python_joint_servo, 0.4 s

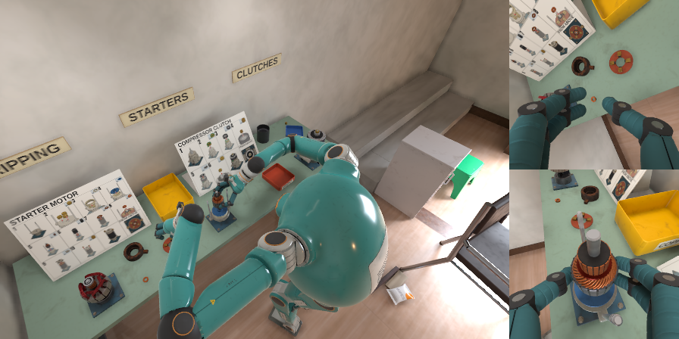R joints 73 40 -54 125 -135 65 -57, 446 82 146, 39 65 -65, 87 -50 2, 44, tips 0 -31 145, 12 31 147, -12 30 146. L joints 87 108 -58 139 -106 74 -79, 444 353 241, 55 16 -82, -61 -59 -52, 19, tips 0 19 145, 12 -17 146, -12 -17 146. Torso joints 436. Base. Camera -79 554 1087, 39 -56 -73, -82 -58 0
right.servo_j([1.282, 0.700, -0.949, 2.174, -2.364, 1.130, -0.997])
right.gripper.move(0.044)
right.move_thumb(0.000, -0.031, 0.145)
right.move_index(0.012, 0.031, 0.147)
right.move_middle(-0.012, 0.030, 0.146)
left.servo_j([1.525, 1.886, -1.010, 2.428, -1.850, 1.289, -1.377])
left.gripper.move(0.019)
left.move_thumb(0.000, 0.019, 0.145)
left.move_index(0.012, -0.017, 0.146)
left.move_middle(-0.012, -0.017, 0.146)
torso.move(0.436)
base.move(0.000, 0.000, 0.000)

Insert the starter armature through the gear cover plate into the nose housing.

right.servo_j([1.263, 0.699, -0.960, 2.173, -2.386, 1.117, -1.001])
right.gripper.move(0.029)
right.move_thumb(0.000, -0.003, 0.135)
right.move_index(0.012, 0.008, 0.140)
right.move_middle(-0.012, 0.008, 0.140)
left.servo_j([1.524, 1.886, -1.011, 2.429, -1.851, 1.289, -1.376])
left.move_thumb(0.000, 0.018, 0.145)
left.move_index(0.012, -0.017, 0.147)
